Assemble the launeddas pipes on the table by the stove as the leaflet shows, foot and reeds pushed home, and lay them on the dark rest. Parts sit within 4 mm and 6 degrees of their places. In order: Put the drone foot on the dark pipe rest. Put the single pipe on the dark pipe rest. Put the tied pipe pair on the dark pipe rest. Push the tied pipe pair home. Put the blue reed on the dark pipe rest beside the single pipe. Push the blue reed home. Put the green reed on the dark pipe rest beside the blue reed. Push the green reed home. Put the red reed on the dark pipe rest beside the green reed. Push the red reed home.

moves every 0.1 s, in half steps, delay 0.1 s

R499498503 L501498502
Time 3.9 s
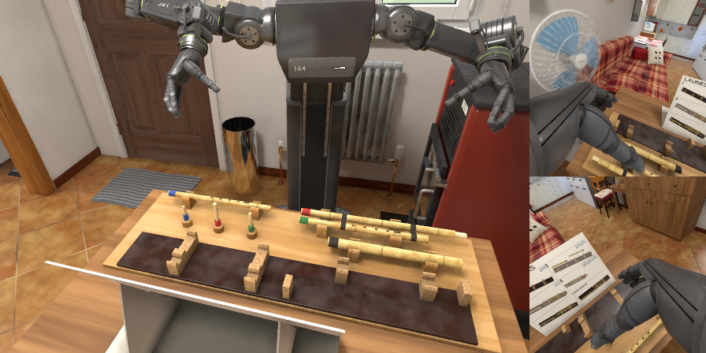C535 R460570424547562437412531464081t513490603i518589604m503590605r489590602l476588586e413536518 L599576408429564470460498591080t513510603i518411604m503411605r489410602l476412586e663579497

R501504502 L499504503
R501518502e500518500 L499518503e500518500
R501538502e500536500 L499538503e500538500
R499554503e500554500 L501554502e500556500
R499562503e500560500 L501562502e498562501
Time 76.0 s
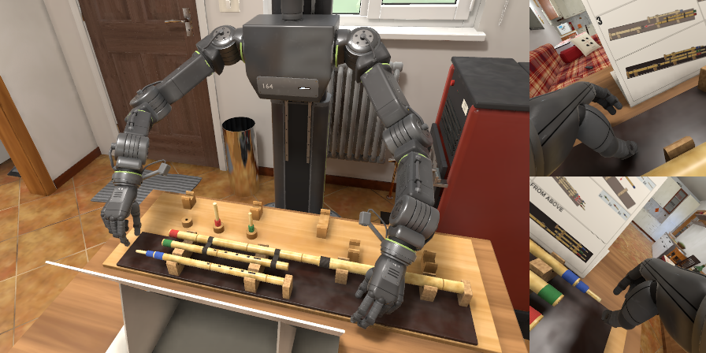C535 R418637390511597477478480404014t513519604i513555605m505537561r491534555l482533550e408603497 L540650351461592500527512596051t513493604i520429605m505429605r492466555l482467550e586610444

R486508507479490466500m500500501r500500501
R487508506479490466500i500497500
R487510506476492465500t501506499i501492498m500500497r500500497l501501498
R487510506476492465500t500501500i500499500m500499500r500500499l500501500 Lt496500501
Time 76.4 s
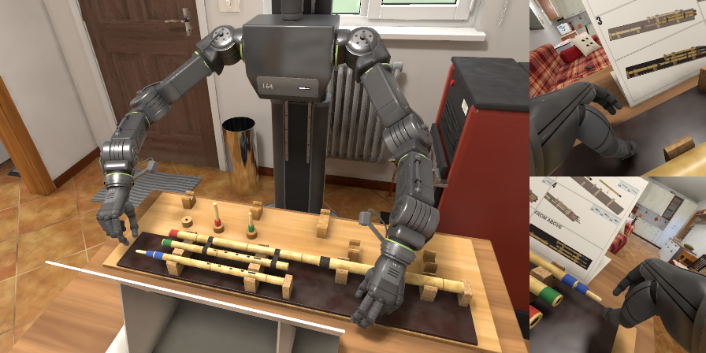C535 R417638391528591468479474406011t513522604i513554605m505537562r491534556l482532550e407606502 L540650351461592500527512596051t513493604i520429605m505429605r492466555l482467550e586610444

R487510506476492465500i500503500m500500501
R486510507479492466500i499505501r500500501l500500501
R487510506479492468500
R491510504481492471500 Lt496501499
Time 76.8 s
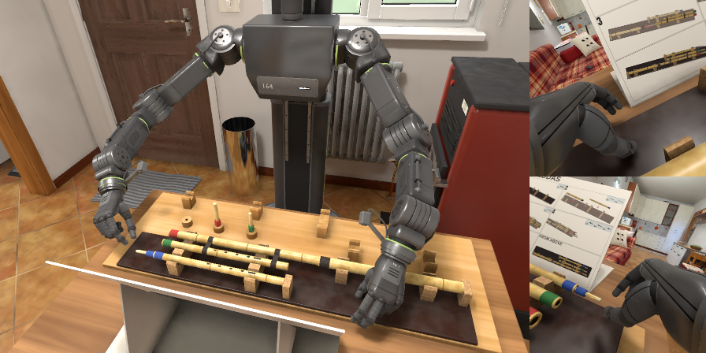C535 R415640392546579459478466409011t513523604i513555605m505537563r491534555l482533550e408611504 L540650351461592500527512596051t513492605i520429605m505429605r492466555l482467550e586610444

R496512502484494477500
R504518500487496482500
R513526498491498487500
R519530497493498490500
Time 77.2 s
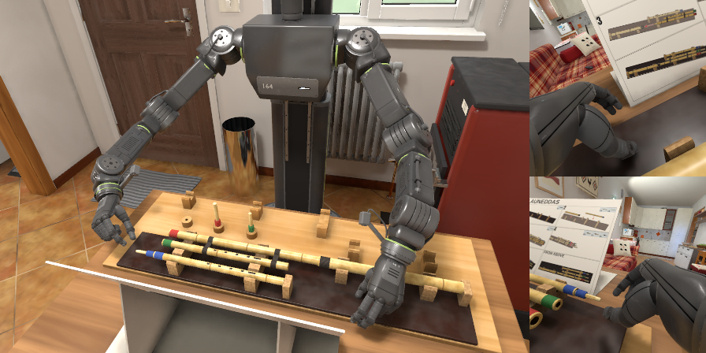C535 R415642392558568454476461411011t513523604i513555605m505537563r491534555l482533550e413616504 L540650351461592500527512596051t513493604i520429605m505429605r492466555l482467550e586610444

R522532496495498494500
R518522496
R510512497499500498500
hold
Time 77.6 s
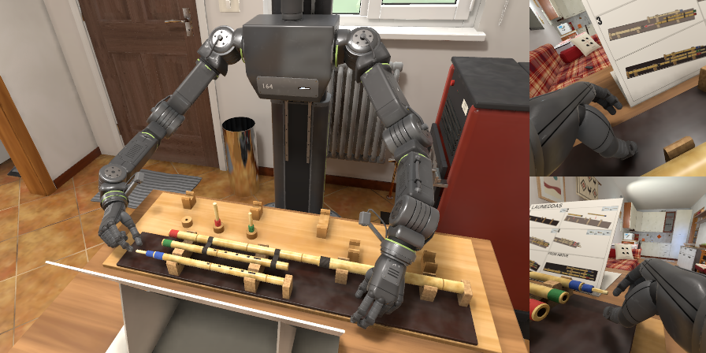C535 R418646391560565453476459412011t513523604i513555605m505537563r491534555l482533550e416619502 L540650351461592500527512596051t513493604i520429605m505429605r492466555l482467550e586610444

R502502499
hold
R502500499
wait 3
R501500497
hold
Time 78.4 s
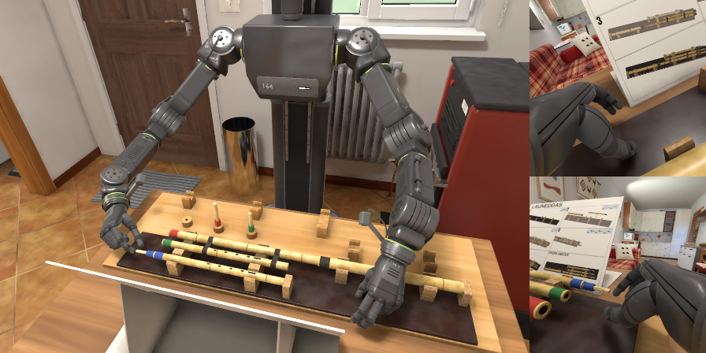C535 R418646391560565453475460412011t513523604i513555605m505537563r491534555l482533550e416619502 L540650351461592500527512596051t513493604i520429605m505429605r492466555l482467550e586610444

hold
R502498499
Re496496500 Lt496501501
hold
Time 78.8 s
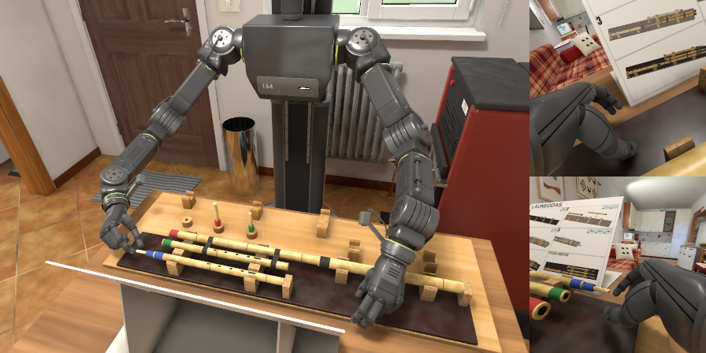C535 R418646391560565453475460412011t513523604i513555605m505537563r491534555l482533550e416619502 L540650351461592500527512596051t513493604i520429605m505429605r492466555l482467550e586610444

R504500500
R510498497 Lt496501500
R514498497
R516498496
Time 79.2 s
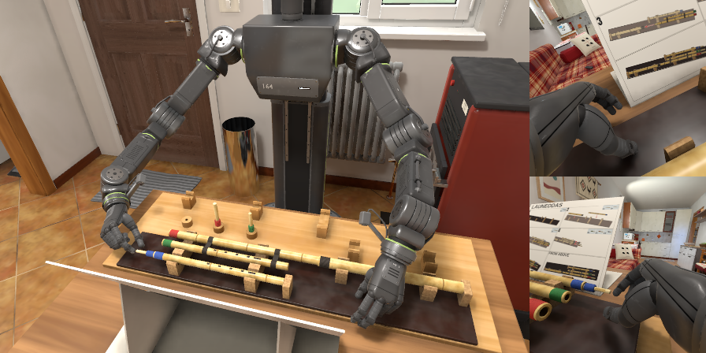C535 R419646391560565453475460412011t513523604i513555605m505537563r491534555l482533550e416619502 L540650351461592500527512596051t513493605i520429605m505429605r492466555l482467550e586610444

R516500496498500501500
R516500496
R518500496 Lt497501499
R520500495500498500500
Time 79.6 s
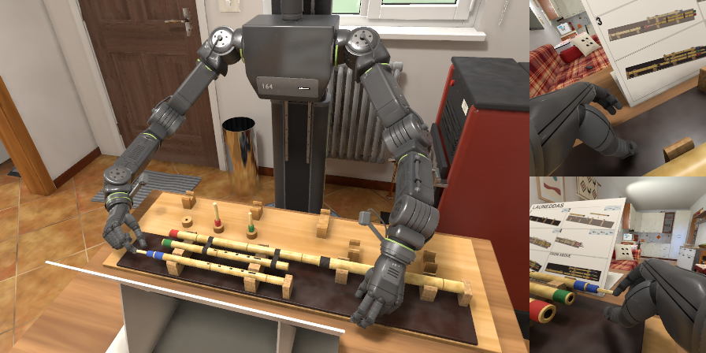C535 R420646391560565452475459412011t513523604i512555605m505537563r491534555l482533550e416619503 L540650351461592500527512596052t512493604i520429605m505429605r492466555l482467550e586610444

R520500495
R520500495
hold
Lt499501501
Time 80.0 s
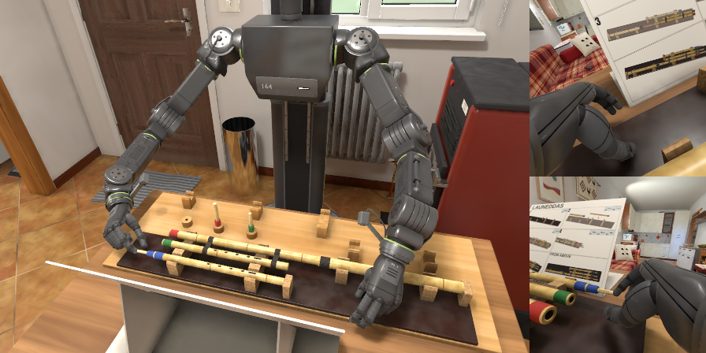C535 R421645390560565452475459412011t513523604i512556605m505537563r491534555l482533550e416619503 L540650351461592499527512596052t511493604i520429605m505429605r492466555l482467550e586610444

Ri501501501 Lt500501501
hold
R514502497
R501502502
R487502504
R482498500 Lt500501500
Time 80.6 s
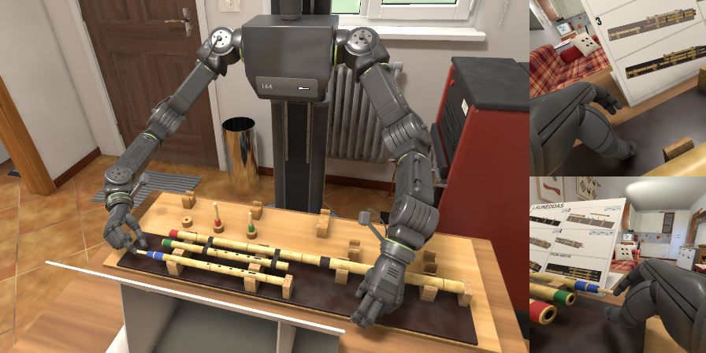C535 R420646391560565453475459412012t513523604i513556606m505537563r491534555l482533550e416619503 L540650351461592499527512596051t514493605i520429605m505429605r492466555l482467550e587610444

R481494494
R486492485 Lt497501500
R495492480i499500499
R509494482 Lt496501500
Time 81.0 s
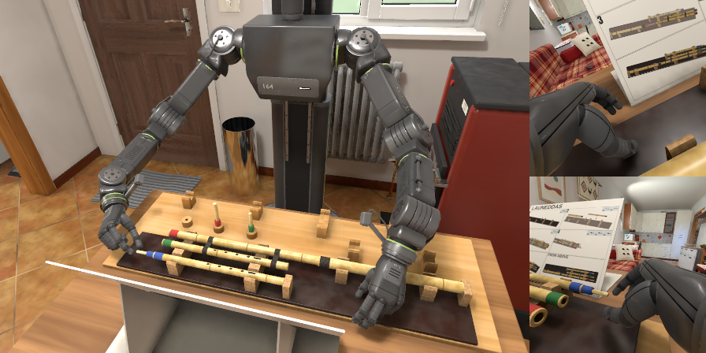C535 R418645388561564453476459412011t513523604i513556605m505537563r491534555l482533550e417618499 L540650351461592499527512596051t514493604i520429605m505429605r492466555l482467550e587610444

R525496483 Lt496501500
R541498484 Lt496501500
R553500485
R553500485 Lt496501501
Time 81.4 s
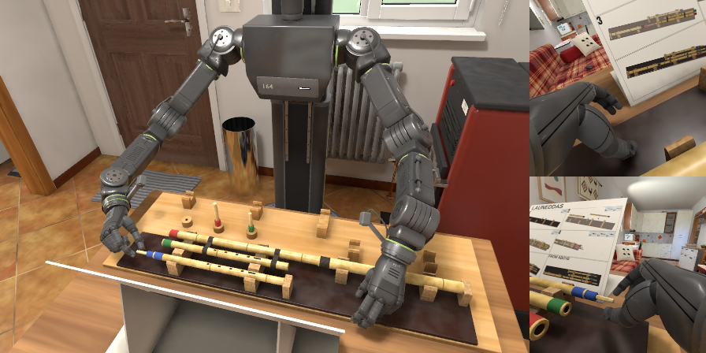C535 R424644386560565453476459412012t513523604i513556605m505537563r491534555l482533550e418618498 L540650351461592500527512596051t514493604i520429605m505429605r492466555l482467550e587610444

R547500488e504502496
R531500491
R518500496 Lt496501500
hold
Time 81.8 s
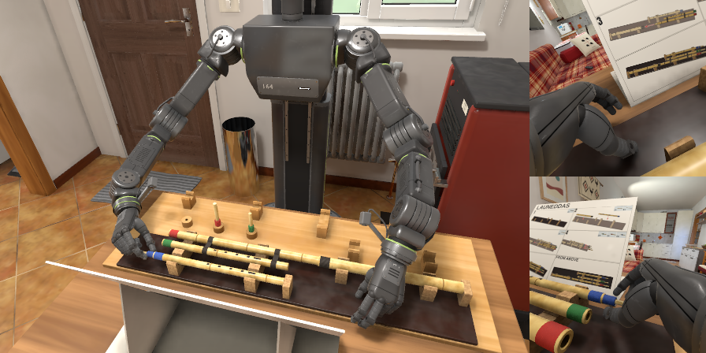C535 R429644385560565453476459412012t513523604i513556605m505537563r491534555l482533550e419619498 L540650351461592500527512596051t513493605i520429605m505429605r492466555l482467550e587610444

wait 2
Rt500502500i500499500
R499500498t500504500i500496500 Lt495501500
Rt500504500
Rt499504500i500496500 Lt495502499
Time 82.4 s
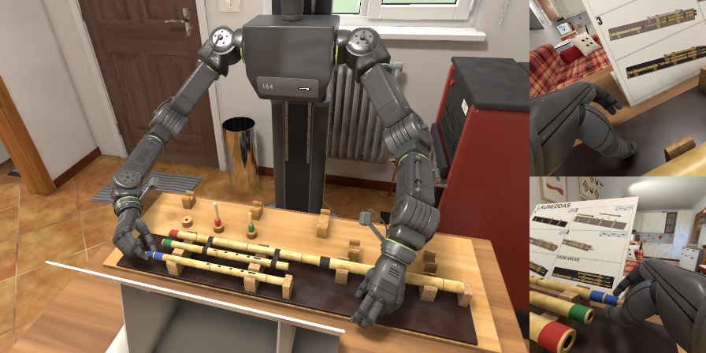C535 R429644385560565453476459412007t513526604i513553605m505537563r491534555l482533550e419618498 L540650351461592500527512596051t513493605i520429605m505429605r492466555l482467550e586610444

Rt500504500i501496500
R502500499t500504500
Rt500504500i500496500
Rt500502499i500498499m500500499
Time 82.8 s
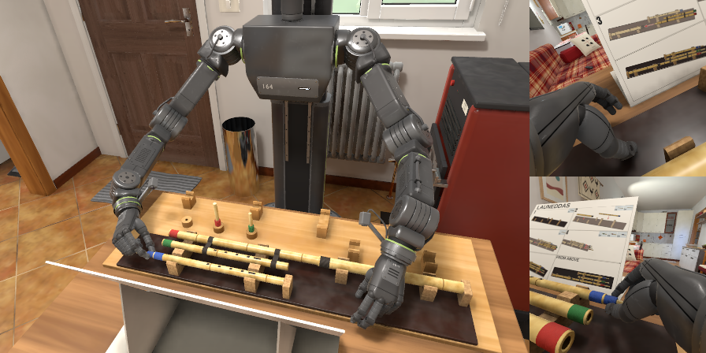C535 R429644384560565453476459412003t513529605i513551605m505537563r491534555l482533550e419618497 L540650351461592500527512596052t513493604i520429605m505429605r492466555l482467550e586610444

R502500499502500499500t501505498i501495498m500500497r500500498l500500498
Ri501495498
R500500500t501506499i501494499m500500497r500500497 Lt496501501
R496500502m500500497l501500498
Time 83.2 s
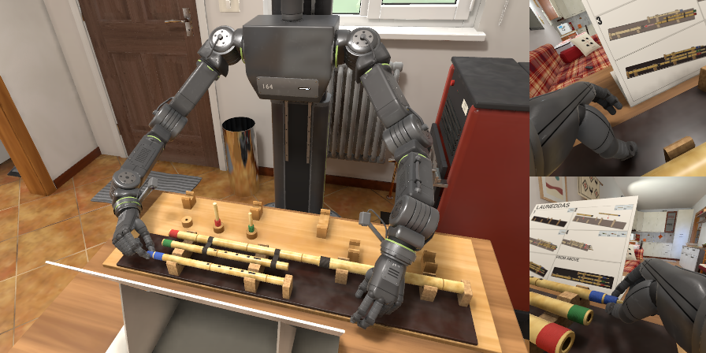C535 R429644384561565454476460412002t513529604i513550605m505537560r491534553l482533548e419618497 L540650351461592499527512596052t513493604i520429605m505429605r492466555l482467550e587610444

Rr500500498
R496500502t500506498m500500497r500500498l501500498
hold
R498500501
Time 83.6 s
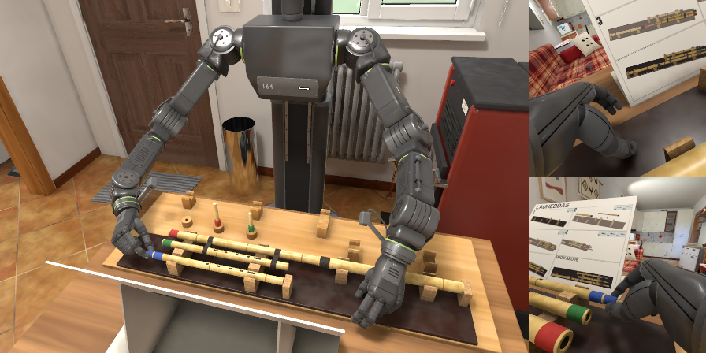C535 R428644385561565454476460412002t513529604i513550606m506537556r492534551l482533546e418618497 L540650351461592500527512596051t513493605i520429605m505429605r492466555l482467550e587610444

hold
hold
hold
R502498499t500504499i500496499r500501499
Rt500501500i500498500 Lt495502499
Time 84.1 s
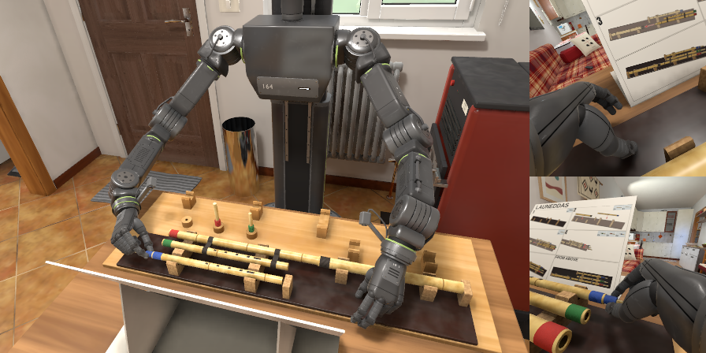C535 R428644385561565454476460412002t513529604i513550606m506537556r492534550l482533546e418618497 L540650351461592500527512596051t513493605i520429605m505429605r492466555l482467550e587610444

Rt500499500i500501500r500499500
Rt500499500i500501500r500499501
Rt500498500i500502500
R500498500t500498500i500503500
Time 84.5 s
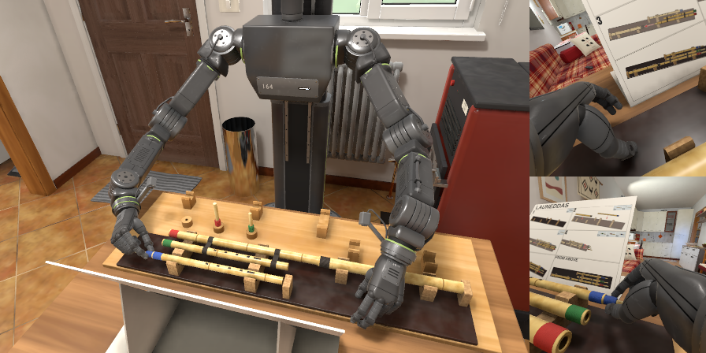C535 R428644385561565454476460412005t513527605i513552606m506537556r492533551l483533546e418618497 L540650351461592500527512596052t513493604i520429605m505429605r492466555l482467550e586610444

Rt500495500i500505500m500500501l500500501
R501494502m500500502r500500502
R499486507m500501503r500501503l500500502
R496472515m500501503l500500502 Lt496501501
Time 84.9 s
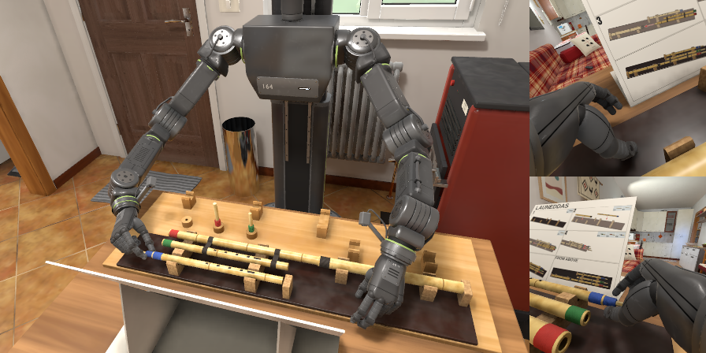C535 R427643385561565454476460412012t512523605i513556606m506537558r492534553l482533548e418618498 L540650351461592500527512596052t513493604i520429605m505429605r492466555l482467550e587610444

R497456526499500503500m500500502r500500503l500500502
R503444532500500509500m500500502r500500502
R524446530502498521500l500500501 Lt495501500
R546456524504494531500m500500502l500500501
